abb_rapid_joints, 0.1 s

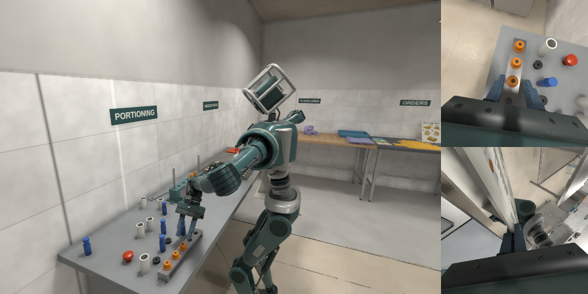R joints 58 121 -87 119 -51 92 -92, 108 -409 187, -40 61 -68, -87 -1 50, 2. L joints 63 89 -96 132 43 -93 -38, 266 471 90, 0 57 -82, 100 0 0, 40. Torso joints 428. Base. Camera -145 1074 638, 38 -89 -25, -92 -39 1
T_ROB_R: MoveAbsJ [57.9,120.5,-87.5,118.6,-51.0,91.6,-91.8], vmax, fine, tool0;
T_ROB_R: g_MoveTo 2.5;
T_ROB_L: MoveAbsJ [62.6,89.3,-96.0,131.6,43.3,-92.9,-38.3], vmax, fine, tool0;
T_ROB_L: g_MoveTo 40.4;
Set_torso [427.7];
Set_base [0.0,0.0,0.0];

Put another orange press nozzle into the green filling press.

T_ROB_R: MoveAbsJ [57.9,120.5,-87.4,118.6,-50.9,91.7,-91.7], vmax, fine, tool0;
T_ROB_R: g_MoveTo 0.3;
T_ROB_L: MoveAbsJ [62.3,89.2,-96.2,131.1,43.0,-92.3,-38.3], vmax, fine, tool0;
